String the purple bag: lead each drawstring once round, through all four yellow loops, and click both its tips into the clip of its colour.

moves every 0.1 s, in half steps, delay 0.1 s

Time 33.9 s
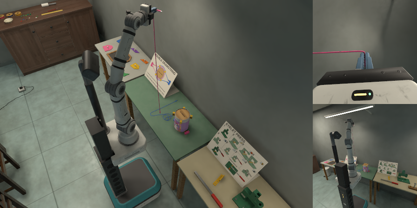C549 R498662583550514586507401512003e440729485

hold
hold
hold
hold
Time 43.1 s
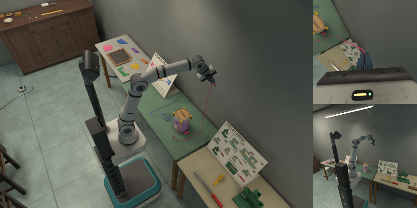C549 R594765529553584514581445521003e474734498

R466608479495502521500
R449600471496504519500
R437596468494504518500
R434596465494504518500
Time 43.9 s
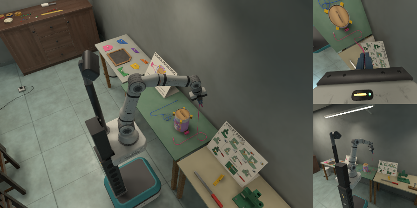C549 R575807519528596506594471519003e469732496

R459608486496500519500
R474614499496498519500
R494616513497498518500
R509614526497496515500
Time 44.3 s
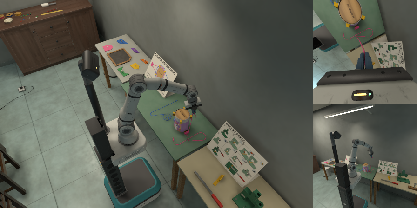C549 R566829515516599504597484519003e473733496

R520610534497494515500
R527608538496492512500
R530608541496492512500
R528600540497492510500
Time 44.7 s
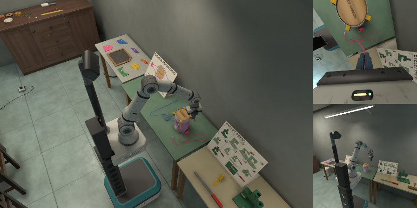C549 R569852521505600501597495524003e491741502

R519564525500496507500
R507524510
hold
hold
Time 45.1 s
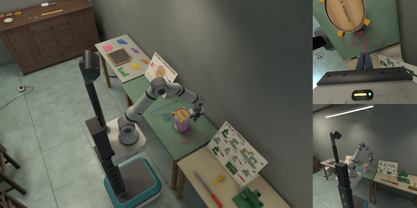C549 R573866527499600500596500527003e503750507

hold
hold
hold
hold
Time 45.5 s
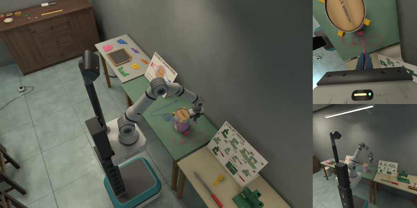C549 R573866527500600500596500527003e502750507

hold
hold
R498500499
hold
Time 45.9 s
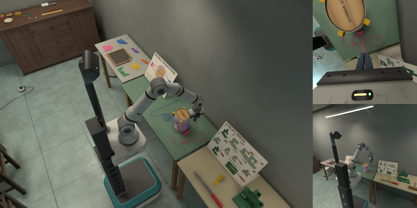C549 R573866527500600500596500527003e502750507

hold
hold
hold
hold
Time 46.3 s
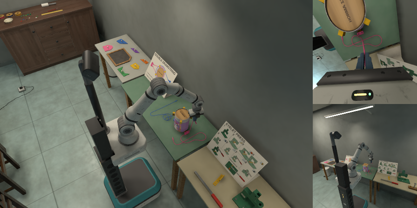C549 R573866527500600500596500527003e502750507

hold
hold
hold
hold
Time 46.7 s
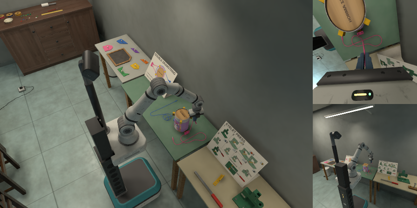C549 R573866527500600500596500527003e502750507

hold
R491500509500522500500
R484502516500546500500
R482504514500558500500
